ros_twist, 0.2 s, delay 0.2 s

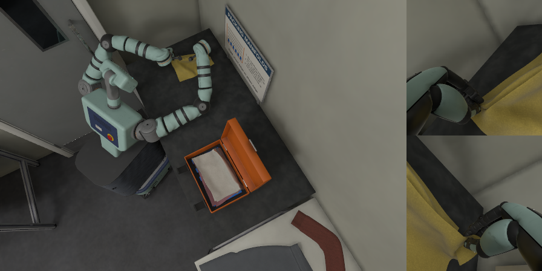R 719 -182 97, 16 -9 -98, 68 73 4, 0, tips 12 37 103, 19 47 105, 4 46 105. L 590 -58 96, 16 -8 -98, -68 -73 -5, 0, tips 8 -40 101, 17 -46 104, 3 -53 104. Base. Camera 18 -809 1319, 22 25 -94, 60 -80 -7

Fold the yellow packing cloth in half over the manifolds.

right_twist: {linear: {x: -0.010, y: -0.001, z: 0.120}, angular: {x: 0.01, y: -0.02, z: 0.00}}
right_gripper: {position: 0.000}
right_thumb: {thumb_x: 0.000, thumb_y: 0.000, thumb_z: 0.000}
right_index: {index_x: 0.000, index_y: 0.000, index_z: 0.000}
right_middle: {middle_x: 0.000, middle_y: 0.000, middle_z: 0.000}
left_twist: {linear: {x: -0.014, y: -0.001, z: 0.117}, angular: {x: -0.01, y: -0.03, z: 0.00}}
left_gripper: {position: 0.000}
left_thumb: {thumb_x: 0.000, thumb_y: 0.000, thumb_z: 0.000}
left_index: {index_x: 0.000, index_y: 0.000, index_z: 0.000}
left_middle: {middle_x: 0.000, middle_y: 0.000, middle_z: 0.000}
cmd_vel: {linear: {x: 0.000, y: 0.000}, angular: {z: 0.00}}
